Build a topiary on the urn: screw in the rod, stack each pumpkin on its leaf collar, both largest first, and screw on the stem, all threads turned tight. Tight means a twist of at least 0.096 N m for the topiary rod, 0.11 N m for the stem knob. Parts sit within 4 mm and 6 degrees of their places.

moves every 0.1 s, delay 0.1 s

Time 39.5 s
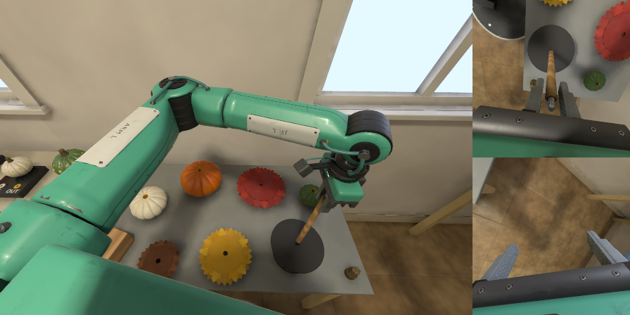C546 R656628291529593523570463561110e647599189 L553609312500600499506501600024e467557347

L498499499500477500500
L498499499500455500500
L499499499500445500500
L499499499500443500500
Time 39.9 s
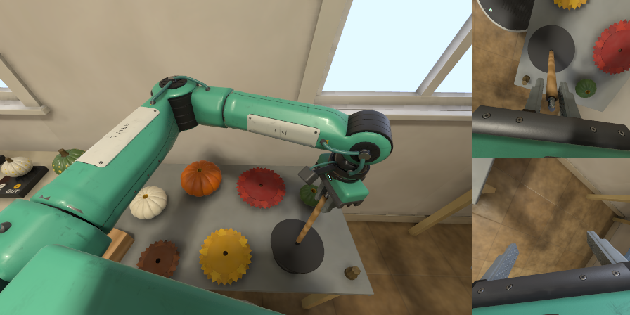C546 R656628291529593523570463561110e647599189 L553609312500600499475501597024e467557347

L499499499500442500500
L498499499500443500500
L498499499500444500500
L499499499500444500500
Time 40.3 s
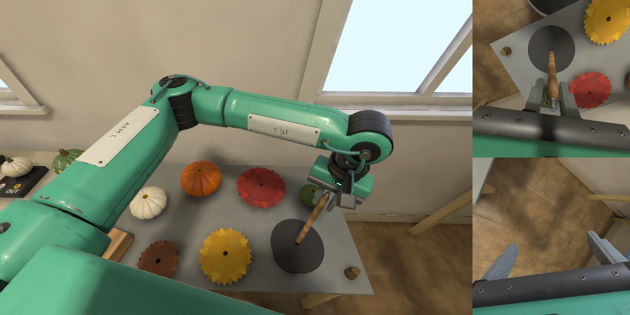C546 R656628291529593523570463561110e647599189 L553609312499600499412500548024e467557347

L499499499500442500500
L499499499501443500500
L498499500501443500500
L499499499500443500500
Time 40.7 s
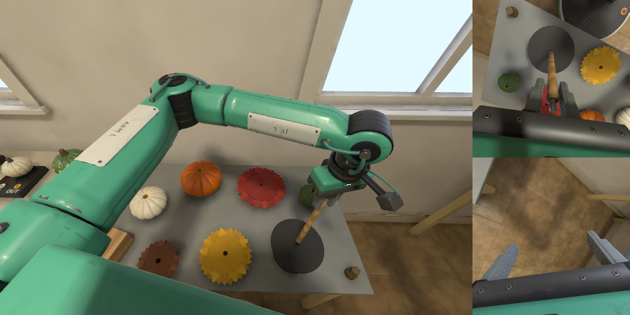C546 R656628291529593523570463561110e647599189 L553609312499600499405499469024e467556347

L499499499500443499500
L499499499500443500500
L498500499500443500500
L498500499500443500500
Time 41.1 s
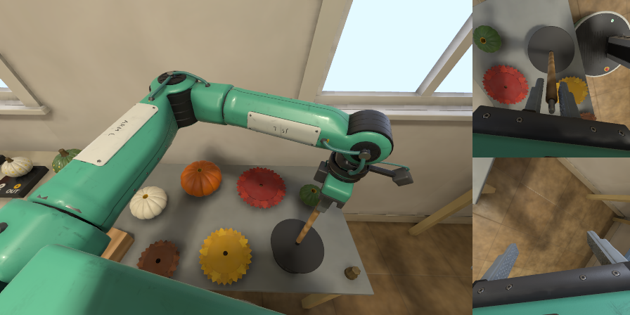C546 R656628291529593523570463561110e647599189 L554609312500600499457499410024e467555347

L499499499500443500500
L499498500500443500500
L499499499501443500500
L498499499501447500500
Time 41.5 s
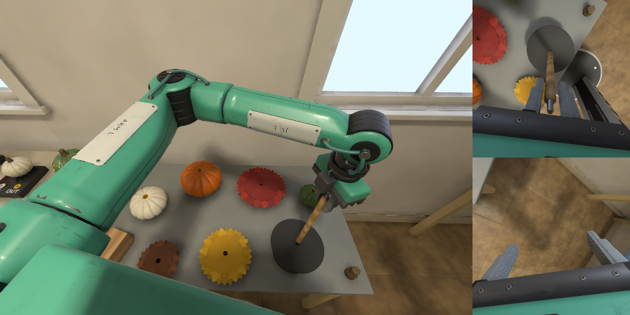C546 R656628291529593523570463561110e647599189 L554609312500600498537498407024e466554347

L499499499500466500500
L499499500500486500500
hold
L498499499500500499488
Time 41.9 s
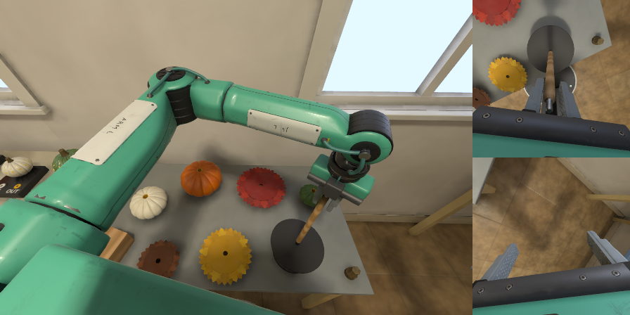C546 R656628291529593523570463561110e647599189 L554609312500600499578499437024e467553347

hold
hold
L500499498500501500495
L500499498500504500500
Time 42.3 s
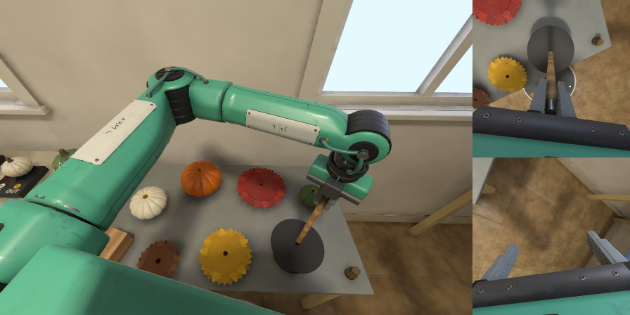C546 R656628291529593523570463561110e647599189 L553609312501600499578499437015e466553347

L499499498500523500500
L499499498500543500500
L499499498500555500500
L499499498500557500500
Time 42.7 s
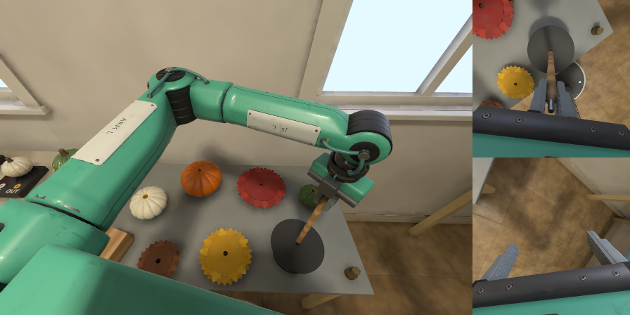C546 R656628291529593523570463561110e647599189 L553609312500600499555499416015e466553347

L499499499500557500500
L499499499500557500500
L499499499500557500500
L499499499500557500500
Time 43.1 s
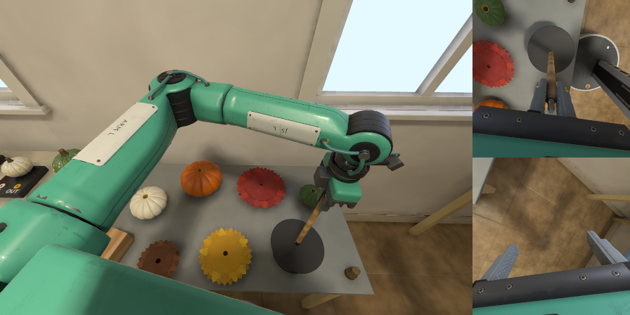C546 R656628291529593523570463561110e647599189 L553609312500600499477499403015e467554347

L499499499500556500500
L499499500500557500500
L499499500500557500500
L500499500500557500500
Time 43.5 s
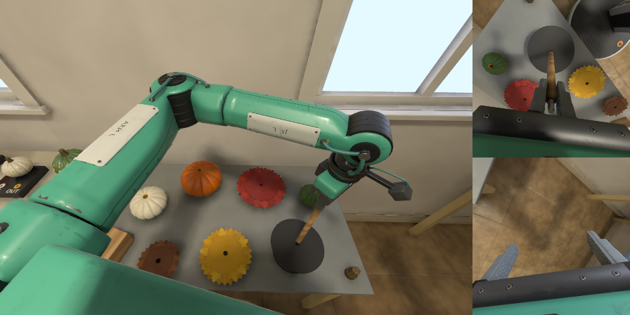C546 R656628291529593523570463561110e647599189 L553609312500600499413499450015e467556347

L500499500500557500500
L500499500500557500500
L500499500500556500500
L500499500500557500500
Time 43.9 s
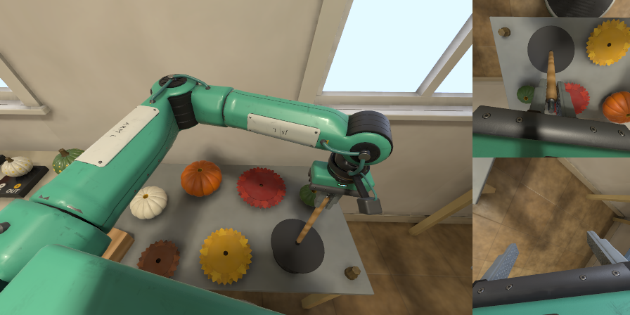C546 R656628291529593523570463561110e647599189 L553609312500600499404500530015e467557347

L501499500500557500500
L501499500500557500500
L501499500500557500500
L500499499500553499510
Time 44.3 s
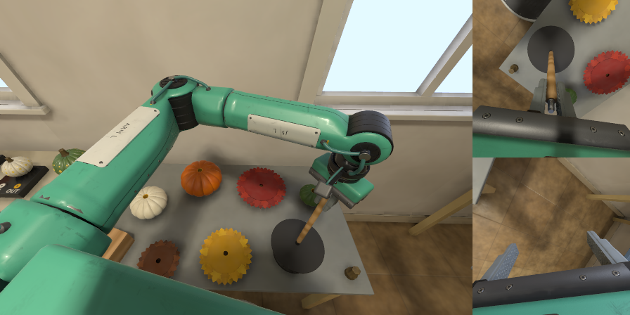C546 R656628291529593523570463561110e647599189 L553609312499600499456501590015e467557347

L500499499500534499509
L500499499500513500500
hold
hold
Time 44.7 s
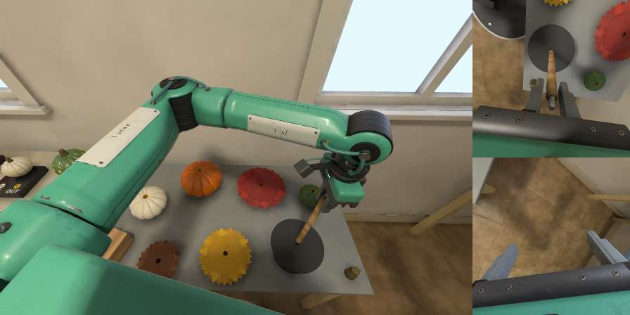C546 R656628291529593523570463561110e647599189 L554609312500600499506501600024e467558347

hold
hold
hold
hold
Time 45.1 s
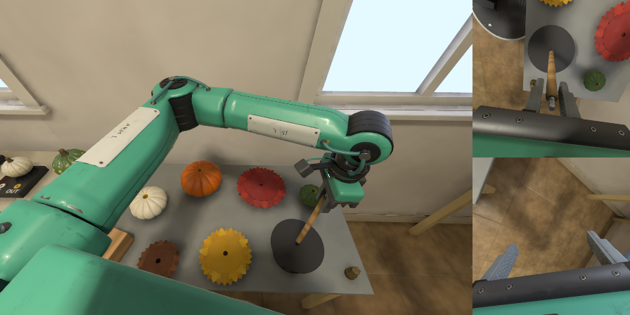C546 R656628291529593523570463561110e647599189 L553609312500600499506501600024e467557347

hold
L498499499500478500500
L498499499500455500500
L498499500501444500500
L499499500501444500500
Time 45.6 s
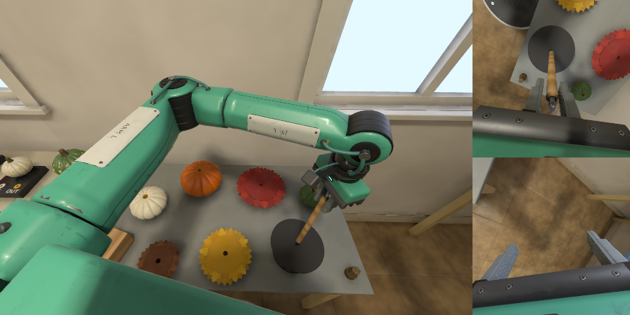C546 R656628291529593523570463561110e647599189 L553609312499600499466501594024e467557347

L499499499500443499500
L499499499500443499500
L498499499500443500500
L498499499500444500500
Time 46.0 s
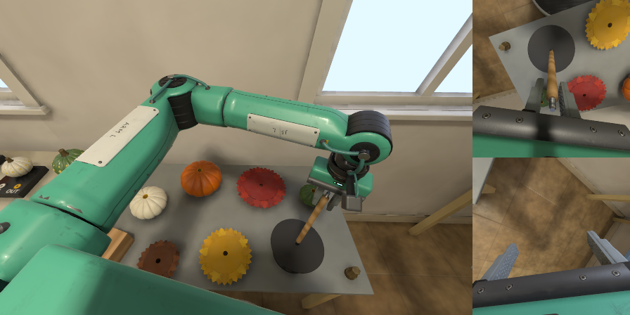C546 R656628291529593523570463561110e647599189 L553609312500600499408500539024e467557347

L499499499500443500500
L499499499500443500500
L499500499500443500500
L498500499500443499500
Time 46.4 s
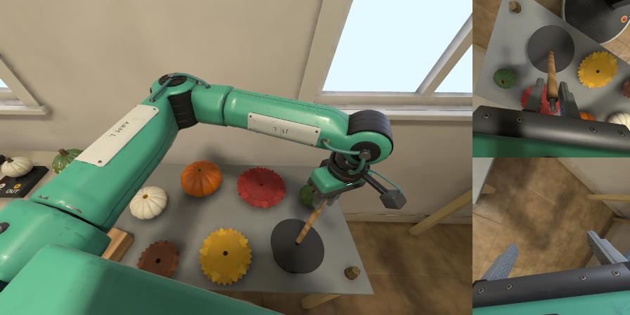C546 R656628291529593523570463561110e647599189 L553609312499600499409499460024e467556347

L498499499500443499500
L498499499500443500500
L499499499500443500500
L500499499500443500500
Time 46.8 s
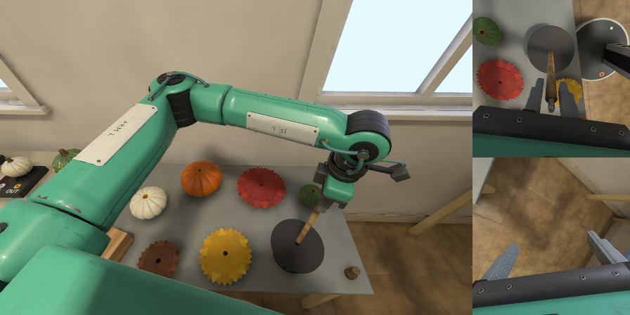C546 R656628291529593523570463561110e647599189 L553609312500600498467499406024e466555347

L499499499500444500500
L499499499500443500500
L498499500500443500500
L499499500500448500500
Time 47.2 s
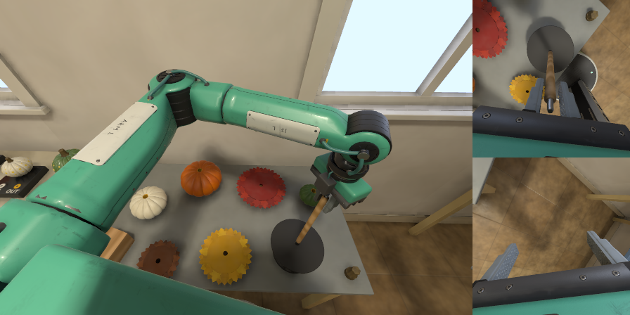C546 R656628291529593523570463561110e647599189 L553609312500600499547499412024e466554347

L499499499500466500500
hold
hold
L498499499500500500493
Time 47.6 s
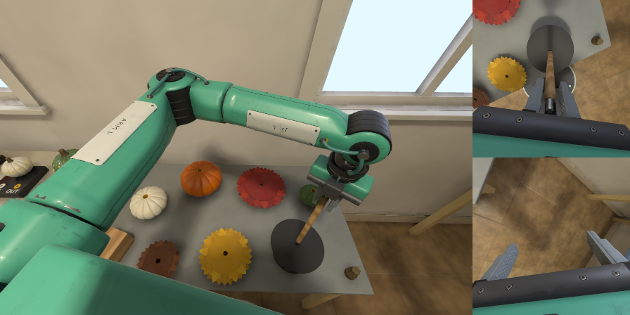C546 R656628291529593523570463561110e647599189 L553609312500600499578499437024e466553347

hold
hold
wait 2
L499499499501500500493
hold
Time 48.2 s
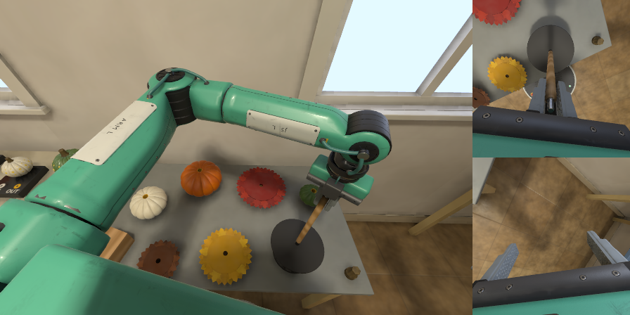C546 R656628291529593523570463561110e647599189 L553609312500600499578499437015e466553347

hold
L500499499500504500500
L499499499500523500494
L499499499500544500500
